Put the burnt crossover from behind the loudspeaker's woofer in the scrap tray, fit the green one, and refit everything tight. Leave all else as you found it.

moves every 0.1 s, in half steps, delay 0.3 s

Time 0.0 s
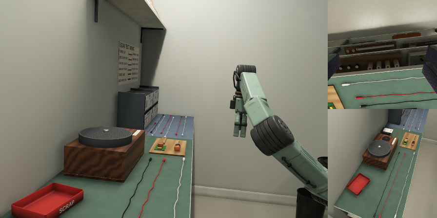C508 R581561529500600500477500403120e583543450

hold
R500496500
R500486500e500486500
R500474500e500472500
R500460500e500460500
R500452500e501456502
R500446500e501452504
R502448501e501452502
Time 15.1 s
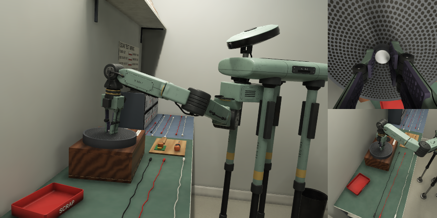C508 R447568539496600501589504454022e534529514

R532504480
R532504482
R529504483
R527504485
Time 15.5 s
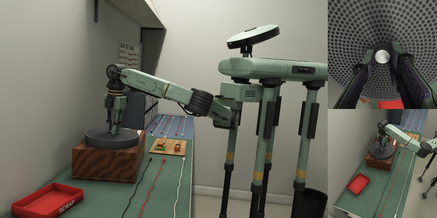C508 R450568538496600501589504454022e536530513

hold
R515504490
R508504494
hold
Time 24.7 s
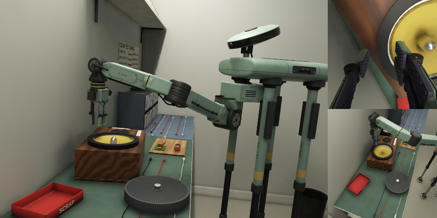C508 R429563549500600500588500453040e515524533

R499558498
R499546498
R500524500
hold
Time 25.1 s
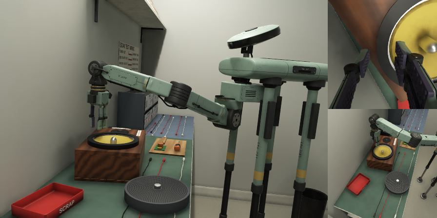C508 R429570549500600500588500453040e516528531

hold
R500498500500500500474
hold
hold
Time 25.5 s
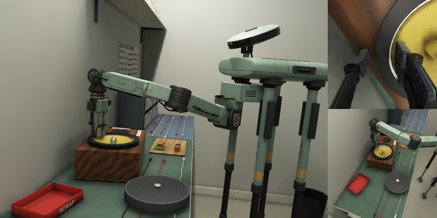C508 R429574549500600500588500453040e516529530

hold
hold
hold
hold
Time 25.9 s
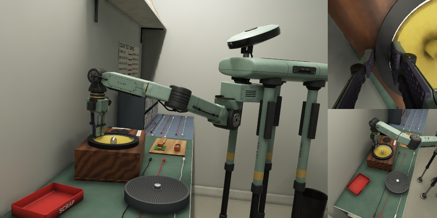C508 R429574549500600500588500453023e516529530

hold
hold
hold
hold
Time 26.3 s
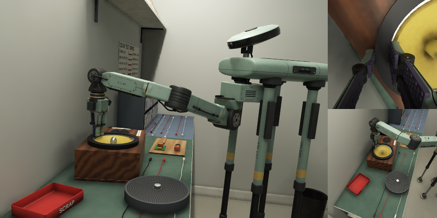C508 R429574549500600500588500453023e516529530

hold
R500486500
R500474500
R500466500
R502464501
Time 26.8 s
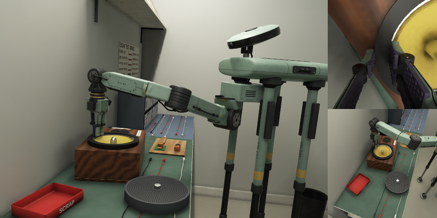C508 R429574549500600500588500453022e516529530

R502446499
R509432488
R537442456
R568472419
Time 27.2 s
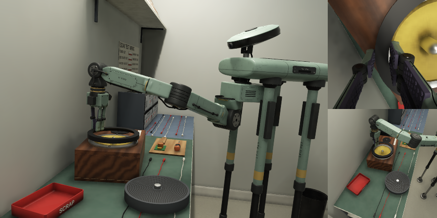C508 R429565549500600500588500453022e516525532

R586496397
R591506392
R591510394
R591512394
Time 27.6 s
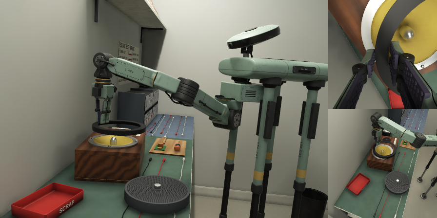C508 R441558535499600500588501453022e527521523

R589512394e592504452
R589510394e590504460
R588510395e586506467
R588518395
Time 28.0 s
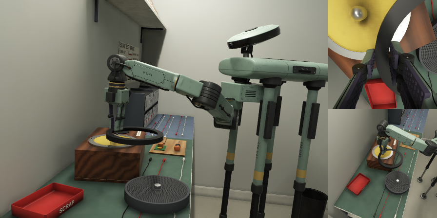C508 R459560514499600500588501453022e547522510

R569550419
R549588443
R524616471
R507618489
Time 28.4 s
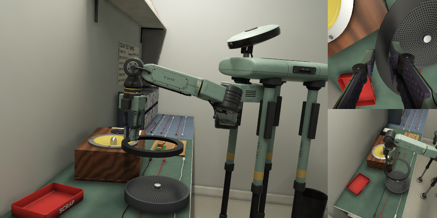C508 R475563495499600500588501453022e561524505

R500598500
R499568502
R499548502
R500538500
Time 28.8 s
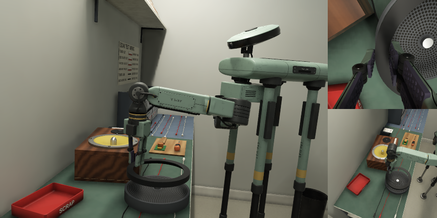C508 R480587490500600500588500453022e569537500

R500522500
hold
hold
R500500500
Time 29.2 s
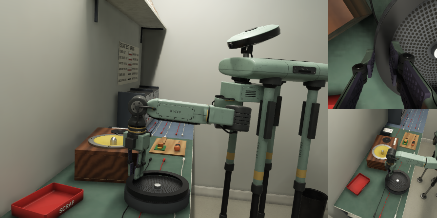C508 R480595490500600500588500453022e570540499

R500500500
R500500500500500500517
hold
hold
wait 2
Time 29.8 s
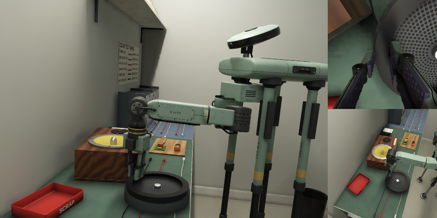C508 R480596490500600500588500453023e570541499

hold
hold
hold
R500470500
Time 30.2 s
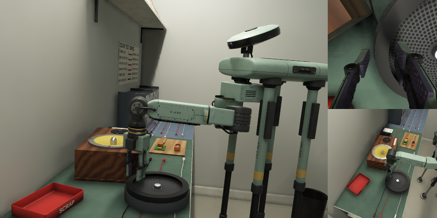C508 R480596490500600500588500453039e570541499

R500434500
R500394500
R501374504500500500510
R507374527500498500500
R518396555501496498500
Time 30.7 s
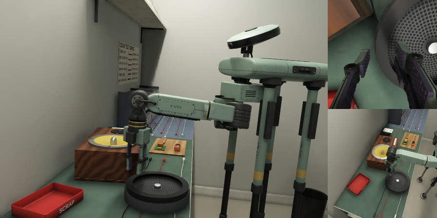C508 R480584490500600500588500453040e569535500

R531442591501492498500
R540484621500490500500
R544510634500488500500
R544512634502488499500e531480506
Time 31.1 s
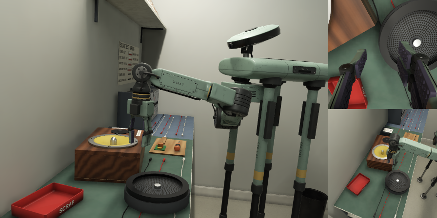C508 R483563500500600500589500455049e571524503

R546512637502488499500e523476508
R546512637502488499500e514474510
R547514639502488499500e494498500
R545512639502488499500e480506499
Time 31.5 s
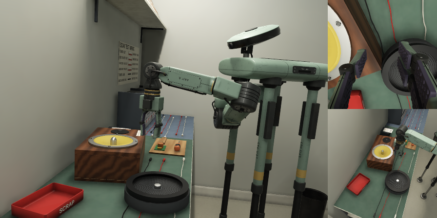C508 R492565528500600499593500463050e578520505

R545514641502488501500e465506501
R545514639502488501500e449504503
R545518639502488499500e427514501
R544526636504488499500e412514509
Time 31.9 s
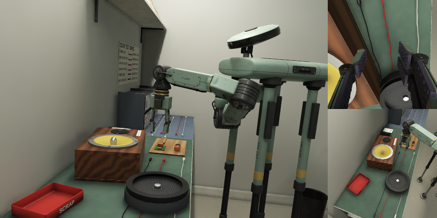C508 R500567552500600499595500470050e576519505

R541540631504490499500e398518518
R543550632502490499500e380518530
R544558630502488499500e366524544
R542560629502488501500e359522561
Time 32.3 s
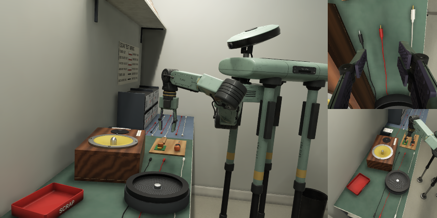C508 R509572583499600499598500479050e558520508

R540560627502490501500e354526579
R540556621502490499500e369514595
R534548598504492499500e402512587
R526534571504494501500e425526571
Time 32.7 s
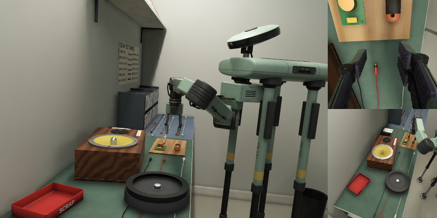C508 R517582606499600499599500485050e537522515

R516520542e452530541
Re482518514
hold
R500500500
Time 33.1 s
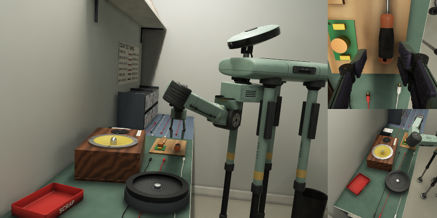C508 R523591624499600500600501491050e513527535

R500504500
R506520502
R512538501500502500500
R512552501
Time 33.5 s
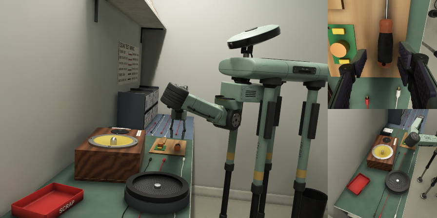C508 R523591625499600500600501491050e512527535

R504558501
R498552501501500498500
R498538501
R498520501
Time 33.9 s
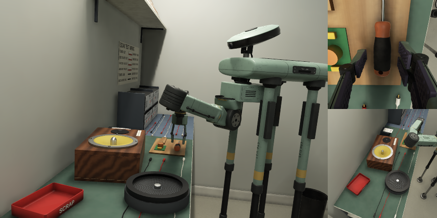C508 R525601625499600500599501490050e510530536

hold
hold
R500498500498500499473
hold
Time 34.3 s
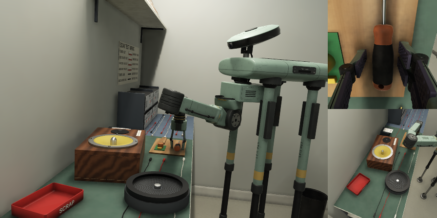C508 R524606625500600500599500490050e509533537

R500500500500500500500
hold
hold
hold
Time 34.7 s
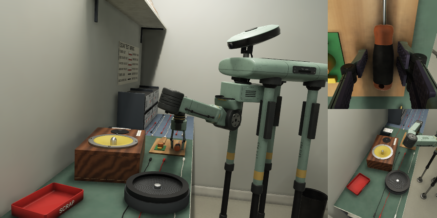C508 R524606625501600499599499490043e509533537

hold
hold
hold
hold
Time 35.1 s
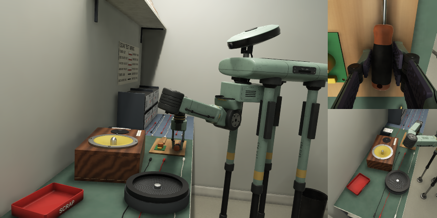C508 R524606625500600500599499490032e509533537

hold
hold
hold
R502470499
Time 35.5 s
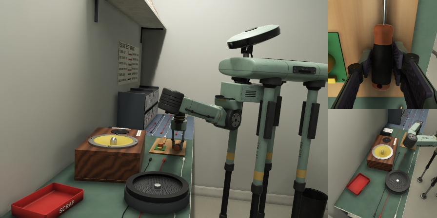C508 R524606625500600500599499490031e509533537

R503436497
R498398493499498502500
R489378487500494500500
R473374468500484500500e545470463
R456386447500474500500
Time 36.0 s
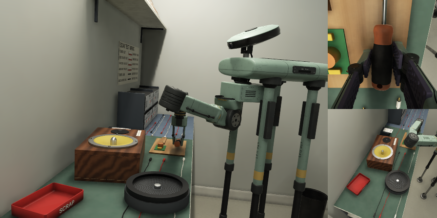C508 R525598625500600500599500490031e510530536

R434420422498462499500
R418454405499452498500
R408478394498448499500
R407484392499446502500
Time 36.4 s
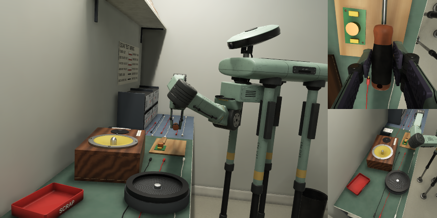C508 R516572614499600500600501507031e523524525

R404484387499446502500
R406486388498446499500
R407488392498446499500
R412494397498448501500
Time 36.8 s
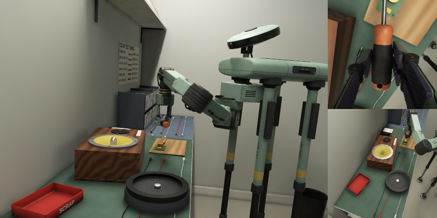C508 R497568593500600501590500543031e537527514

R436522423498462501500
R466552458498480501500
R485556486
R495542497499498502500
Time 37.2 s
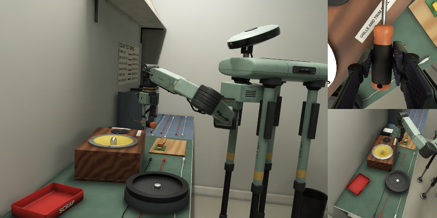C508 R481568573501600501571499570031e542527510

R500522500
hold
hold
hold
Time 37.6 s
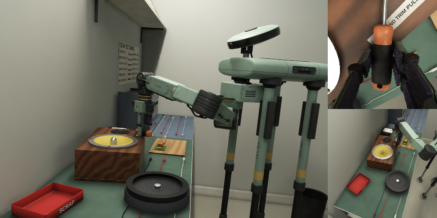C508 R479577571500600500569500572031e543531509

R500500500500500500518
hold
hold
hold
hold
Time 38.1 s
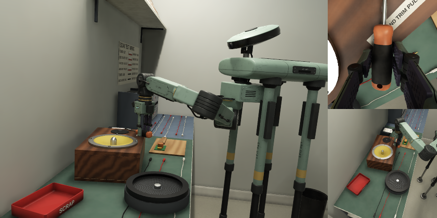C508 R479577571500600500569500572037e543531509

hold
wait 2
R501490496511500511500
R503482495522500525500
R506472491534500536500
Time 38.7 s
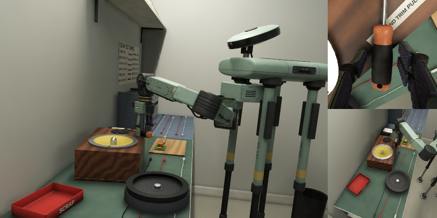C508 R479577571500600500569500572050e543531509

R508468494540500542500
R508466492544500543500
R508468492541500540500
R506472493532500534500
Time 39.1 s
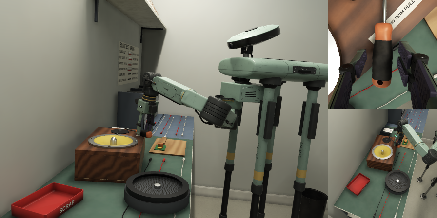C508 R480573570481597517569501572050e558542501

R503480497524500525500
R502490499
R501496498505500503500
R500500500
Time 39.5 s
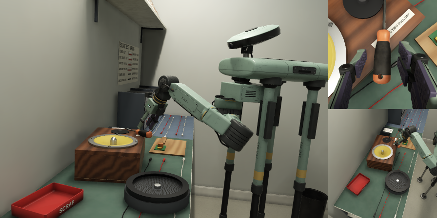C508 R482566569457581540569501573050e573561497

hold
hold
hold
R502508499513502514500
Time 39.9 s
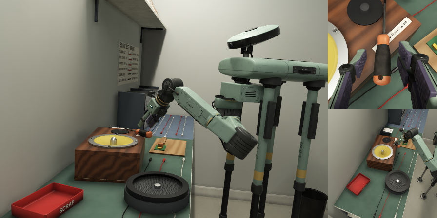C508 R482565569454578543569500573050e575563497

R506516493528504528500
R509524488540504538500
R512524487546502544500
R513526489548502546500e588680596
R513526489547502548500e591650609
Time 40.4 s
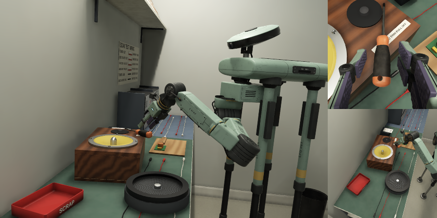C508 R483567568448569550570500572050e580574499

R511522491540502542500e564620608
R506522491534502534500e531608608
R500524500521502520500
R494526507510500509460
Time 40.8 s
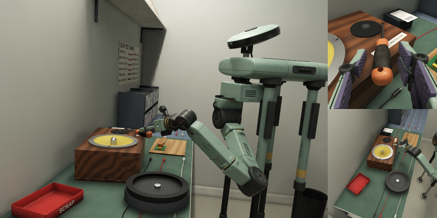C508 R485572566433530568571500570050e597609517

R494520507501500502460
R497508503500500500460
R500502500498500499460
R500500500498500499464
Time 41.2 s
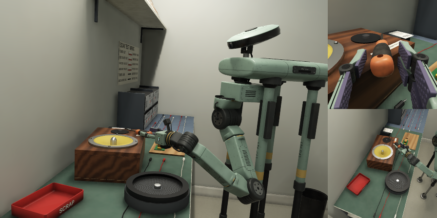C508 R485578566430505571571500570047e601627535

hold
R500500500501500498500
hold
hold
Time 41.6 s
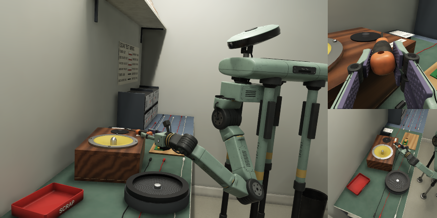C508 R485578566430505571571501570032e601627535

hold
hold
hold
R499472496496500501500
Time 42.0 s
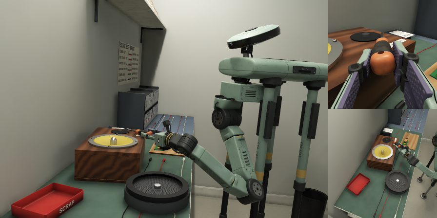C508 R485578566430505571571500570031e601626535

R498444491489502501500
R496422482468504504500
R491416471447506506500
R484414467431512510500
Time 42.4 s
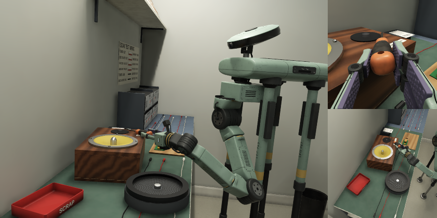C508 R485575565430507571571501570031e599622529

R480416468425518511500
R475424470425524509500
R470426473426530507500
R464430480426536505500
